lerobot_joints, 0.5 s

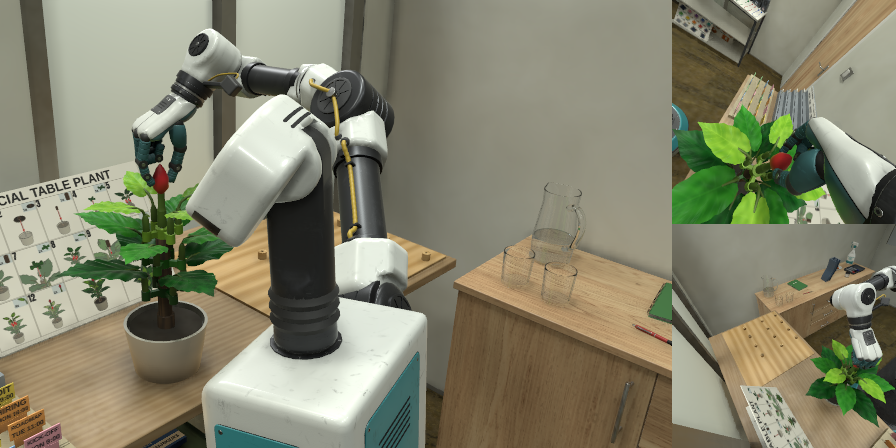R joints -23 134 60 -2 80 92, 511 -408 382, 1 0 -100, 48 88 1, 11, tips 13 29 124, 16 66 125, 7 45 69, -10 41 62, -22 40 56. Torso joints 273. Base. Camera -237 531 823, 37 -84 -40, -90 -43 6
{"j1.pos": -22.7, "j2.pos": 134.3, "j3.pos": 59.8, "j4.pos": -2.0, "j5.pos": 80.3, "j6.pos": 92.0, "grip.pos": 11, "thumb_x.pos": 13.1, "thumb_y.pos": 29.3, "thumb_z.pos": 124.5, "index_x.pos": 16.4, "index_y.pos": 65.9, "index_z.pos": 125.0, "middle_x.pos": 6.5, "middle_y.pos": 44.6, "middle_z.pos": 69.3, "ring_x.pos": -10.1, "ring_y.pos": 40.8, "ring_z.pos": 62.1, "little_x.pos": -21.7, "little_y.pos": 40.3, "little_z.pos": 56.1, "t1.pos": 272.6, "forward.pos": 0.0, "left.pos": 0.0, "turn_left.pos": 0.0}

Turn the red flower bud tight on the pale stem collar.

{"j1.pos": -22.6, "j2.pos": 134.3, "j3.pos": 59.8, "j4.pos": -2.0, "j5.pos": 80.3, "j6.pos": 92.1, "grip.pos": 18, "thumb_x.pos": 10.7, "thumb_y.pos": 25.6, "thumb_z.pos": 123.9, "index_x.pos": 19.6, "index_y.pos": 70.1, "index_z.pos": 125.1, "middle_x.pos": 6.5, "middle_y.pos": 44.6, "middle_z.pos": 68.5, "ring_x.pos": -10.1, "ring_y.pos": 40.8, "ring_z.pos": 62.0, "little_x.pos": -21.4, "little_y.pos": 40.3, "little_z.pos": 56.3, "t1.pos": 272.7, "forward.pos": -0.1, "left.pos": -0.1, "turn_left.pos": 0.0}
